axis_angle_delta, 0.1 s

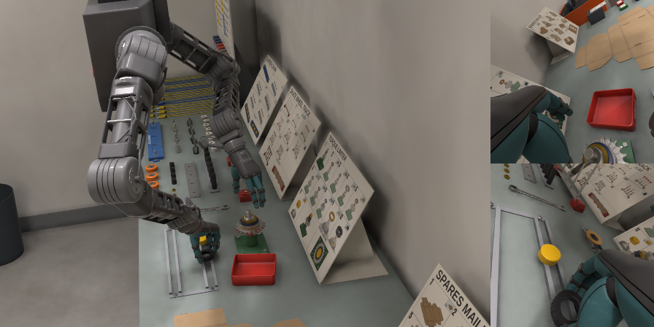R 135 -172 23, 1 0 -100, 64 76 1, 42, tips 14 18 124, 24 75 125, 6 75 125, -10 43 56. L 275 -139 172, 1 -1 -100, -43 90 -1, 96, tips 15 12 123, 23 -106 124, 6 -106 125, -10 -40 66. Camera 85 -1766 1024, 11 90 -41, 98 -16 -9

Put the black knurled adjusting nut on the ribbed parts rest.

right position: 0.0 0.0 -0.3; rotation: -0.97 0.22 -0.10 0.5; gripper: 2.7; thumb: 0.5 3.9 -1.3; index: -0.2 -2.0 -0.5; middle: 0.0 -1.8 -0.6; ring: 0.0 0.0 0.0
left position: 0.0 0.1 0.0; thumb: 0.0 0.0 0.0; index: 0.0 0.0 0.0; ring: 0.0 0.0 0.0
